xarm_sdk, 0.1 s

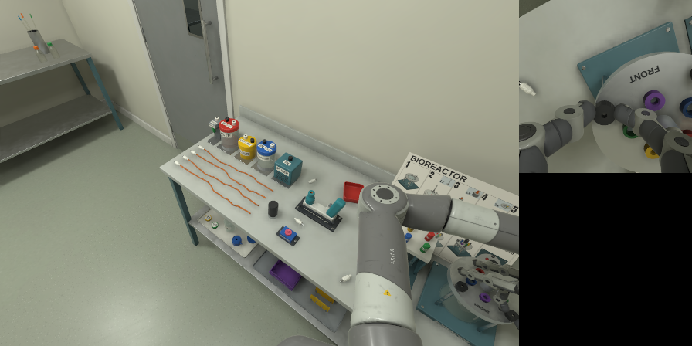R 385 -381 171, 0 0 -100, 77 64 0, 19, tips 0 -23 175, 30 126 155, 0 19 177, -30 126 156. Base. Camera 17 180 879, 67 20 -71, 28 -96 0
arm.set_servo_cartesian([384.6, -381.2, 170.7, 180.0, 0.2, 130.0])
arm.set_gripper_position(104)
arm.move_thumb(0.0, -23.1, 175.4)
arm.move_index(30.3, 126.2, 155.4)
arm.move_middle(0.0, 18.8, 176.8)
arm.move_ring(-30.3, 126.1, 155.6)
base.move(0.0, 0.0, 0.0)

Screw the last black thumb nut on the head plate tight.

arm.set_servo_cartesian([386.3, -382.7, 171.0, 179.8, 0.3, 129.8])
arm.set_gripper_position(20)
arm.move_thumb(0.0, -2.7, 166.1)
arm.move_index(30.3, 126.5, 155.2)
arm.move_middle(0.0, -12.4, 161.3)
arm.move_ring(-30.3, 126.7, 155.7)
